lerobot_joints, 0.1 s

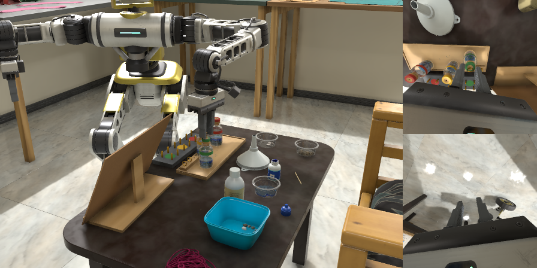R joints 74 77 -63 118 -88 102 -79, 361 -339 173, 0 -1 -100, -86 -51 0, 30. L joints 97 50 -102 84 95 -84 -91, 506 296 119, 0 -1 -100, 82 -57 1, 23. Torso joints 32. Base. Camera 1608 360 586, -92 -7 -39, -7 100 -1
{"right_j1.pos": 74.0, "right_j2.pos": 76.8, "right_j3.pos": -62.8, "right_j4.pos": 118.5, "right_j5.pos": -88.1, "right_j6.pos": 101.9, "right_j7.pos": -79.3, "right_grip.pos": 28, "left_j1.pos": 96.8, "left_j2.pos": 50.1, "left_j3.pos": -101.7, "left_j4.pos": 84.1, "left_j5.pos": 95.2, "left_j6.pos": -83.7, "left_j7.pos": -91.3, "left_grip.pos": 21, "t1.pos": 32.2, "forward.pos": 0.0, "left.pos": 0.0, "turn_left.pos": 0.0}

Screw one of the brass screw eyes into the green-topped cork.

{"right_j1.pos": 74.1, "right_j2.pos": 76.7, "right_j3.pos": -62.7, "right_j4.pos": 118.4, "right_j5.pos": -88.0, "right_j6.pos": 102.0, "right_j7.pos": -79.3, "right_grip.pos": 28, "left_j1.pos": 97.4, "left_j2.pos": 49.8, "left_j3.pos": -102.6, "left_j4.pos": 83.7, "left_j5.pos": 96.0, "left_j6.pos": -83.8, "left_j7.pos": -62.0, "left_grip.pos": 21, "t1.pos": 31.6, "forward.pos": 0.1, "left.pos": 0.0, "turn_left.pos": 0.0}
